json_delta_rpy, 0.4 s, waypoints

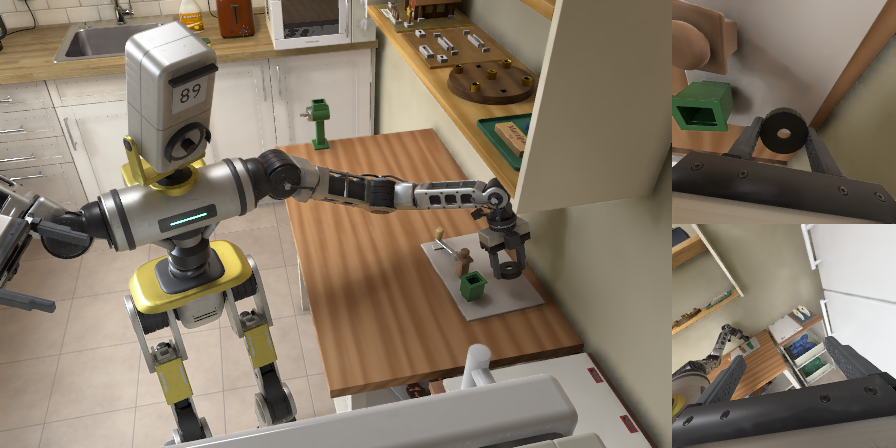R 323 -225 1292, 50 81 -30, 80 -56 -20, 110. L 338 697 895, 31 10 -95, 13 98 14, 57. Base. Camera 1060 -143 1854, -70 35 -62, 46 89 -2

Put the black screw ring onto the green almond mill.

{"right": {"position": {"x": 0.0, "y": 0.0, "z": 0.1}}, "left": {"position": {"x": -124.4, "y": 18.3, "z": 39.8}, "rotation": {"roll": 3.9, "pitch": -24.3, "yaw": 10.5}, "grip": 0.48}}
